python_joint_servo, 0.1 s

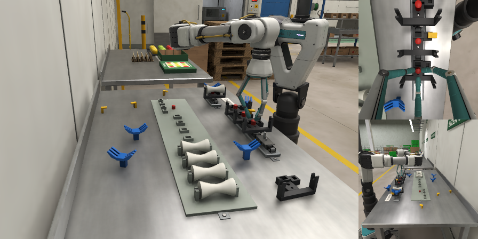R joints 92 18 -82 105 -91 97 150, 414 61 79, 0 1 -100, -44 90 1, 21, tips 0 -17 199, 14 8 199, -15 8 199. Torso joints 292. Base. Camera 1278 548 438, -66 -66 -37, -71 70 2
arm.servo_j([1.603, 0.321, -1.432, 1.827, -1.587, 1.698, 2.619])
arm.gripper.move(0.021)
arm.move_thumb(0.000, -0.017, 0.199)
arm.move_index(0.014, 0.008, 0.199)
arm.move_middle(-0.015, 0.008, 0.199)
torso.move(0.292)
base.move(0.000, 0.000, 0.000)

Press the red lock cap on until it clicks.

arm.servo_j([1.608, 0.316, -1.432, 1.824, -1.584, 1.704, 2.621])
arm.gripper.move(0.022)
arm.move_index(0.015, 0.009, 0.199)
arm.move_middle(-0.016, 0.008, 0.199)
